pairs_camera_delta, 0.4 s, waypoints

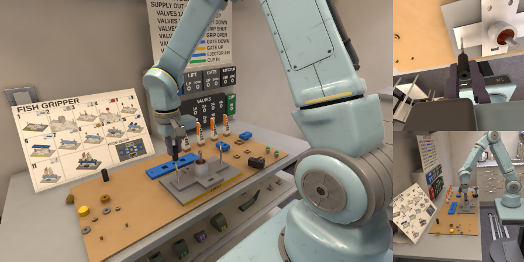R -69 55 582, 6 93 37, 80 -27 54, 16. Base. Camera 410, -6 -93 -37

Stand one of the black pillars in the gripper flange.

position x=+1 y=+7 z=+3 grip=-5
